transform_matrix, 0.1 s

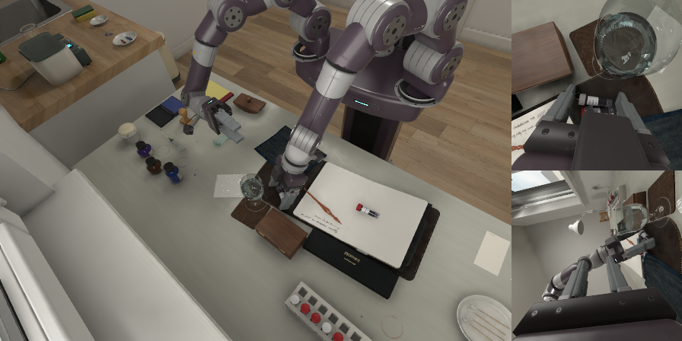R 487 -123 175, 12 99 0, 0 0 -100, 36. L 503 32 23, 34 -17 -92, -48 -88 -1, 76. Camera 803 354 768, -35 -47 -81, -67 73 -14
right matrix: 0.993 -0.001 0.116 0.487 -0.116 -0.002 0.993 -0.123 0.000 -1.000 -0.002 0.175; gripper: 0.036
left matrix: 0.808 -0.480 0.342 0.503 -0.448 -0.877 -0.174 0.032 0.384 -0.013 -0.923 0.023; gripper: 0.076

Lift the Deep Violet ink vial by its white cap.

right matrix: 0.993 -0.001 0.116 0.486 -0.116 -0.002 0.993 -0.123 0.000 -1.000 -0.002 0.175
left matrix: 0.807 -0.480 0.343 0.503 -0.447 -0.877 -0.175 0.032 0.385 -0.012 -0.923 0.018
